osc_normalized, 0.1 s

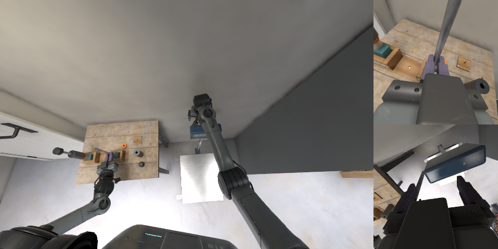R 552 -13 204, 0 0 -100, 0 -100 0, 94. L 270 490 129, 79 40 -46, 45 -89 0, 11. Base. Camera 215 8 966, 36 5 -93, 15 -99 0

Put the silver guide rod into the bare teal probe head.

[0.000, 0.000, 0.000, 0.000, 0.000, 0.000, -1.00, -0.001, 0.002, -0.001, 0.001, -0.005, -0.003, 1.00, 0.000, 0.000, 0.000]
